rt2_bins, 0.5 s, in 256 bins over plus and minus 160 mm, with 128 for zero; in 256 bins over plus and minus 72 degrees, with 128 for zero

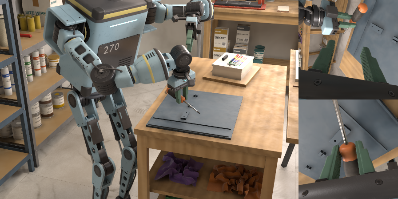R 511 -28 968, -11 19 -98, -19 -97 -17, 26. L 411 136 1139, 39 -68 -62, -31 53 -79, 45. Base. Camera 1457 -1217 1678, -62 65 -43, 73 69 -1

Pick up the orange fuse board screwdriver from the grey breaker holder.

0 119 142 147 133 145 96 255 128 128 128 128 128 128 150 128 128 128
